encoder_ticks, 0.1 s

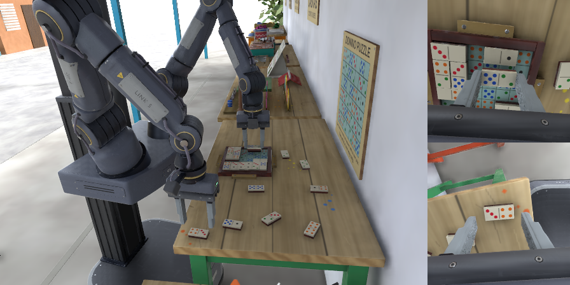R joints 19 25 7 121 -40 37 -75, 370 -290 48, 0 0 -100, -100 -7 0, 61. L joints -10 34 -1 118 -33 36 -40, 395 156 46, 0 0 -100, 98 22 0, 46. Torso joints 396. Base. Camera 660 -826 518, -36 84 -41, 93 36 -8
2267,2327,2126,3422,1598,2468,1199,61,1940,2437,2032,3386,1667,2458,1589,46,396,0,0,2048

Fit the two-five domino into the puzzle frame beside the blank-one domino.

2267,2327,2126,3422,1598,2468,1199,61,1941,2440,2035,3386,1663,2456,1580,36,396,0,0,2048
